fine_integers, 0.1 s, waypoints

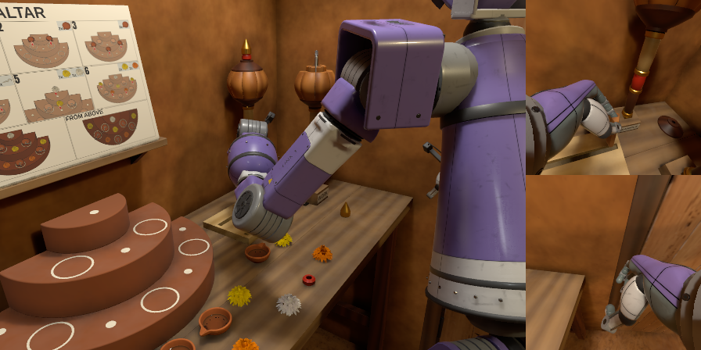R 435 -183 69, 34 22 -91, 54 -84 0, 30, tips 16 16 107, 16 78 108, 6 43 74, -10 40 66. L 563 352 161, 47 -44 -76, -68 -74 0, 2, tips 15 -34 124, 16 -58 126, 7 -44 64, -10 -42 57. Base. Camera -549 451 562, 92 -11 -37, -12 -99 -2
43527,-18267,6899,-28398,-8377,-6008,3023,1638,1557,10718,1583,7828,10767,603,4332,7408,-978,4021,6595,56258,35181,16052,25509,-9934,9322,166,1504,-3429,12402,1581,-5772,12554,680,-4418,6391,-974,-4172,5684,0,0,0

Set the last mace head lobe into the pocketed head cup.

43533,-18277,6889,-28398,-8377,-6004,3046,1578,1624,10734,1572,7808,10767,605,4349,7379,-977,4021,6604,53533,35316,26319,25498,-9947,9298,0,1668,-4979,11880,1864,-4139,11942,676,-4399,6383,-1075,-4290,5568,28,50,-7
